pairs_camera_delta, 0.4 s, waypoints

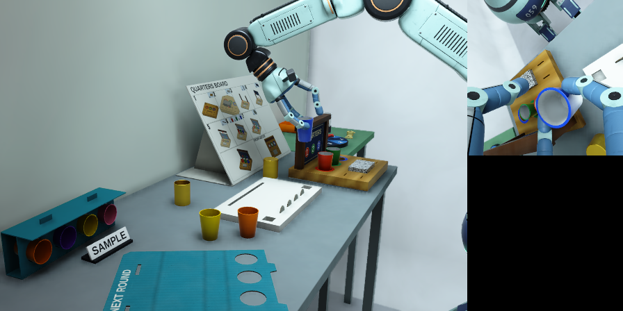R 189 -93 1146, 68 73 10, -72 63 28, 43, tips 0 -29 147, 26 15 146, -26 14 146. Base. Camera 398, 1 -96 -26

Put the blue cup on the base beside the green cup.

position x=+40 y=-9 z=+1 rotation rx=-0.2 ry=+17.1 rz=+4.7 grip=-15 thumb thumb_x=+0 thumb_y=+0 thumb_z=+0 index index_x=-9 index_y=-1 index_z=-1 middle middle_x=+9 middle_y=-1 middle_z=-2
